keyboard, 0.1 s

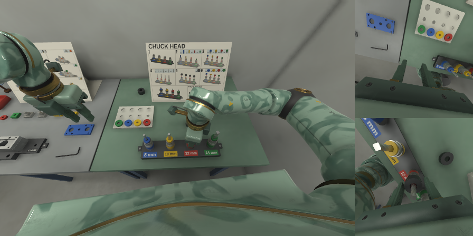R 60 437 191, 0 100 0, 23 0 97, 51. L -312 327 214, 0 100 0, 100 0 6, 37. Base. Camera 544, 0 84 55, 100 0 0

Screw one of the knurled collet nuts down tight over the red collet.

R> q8
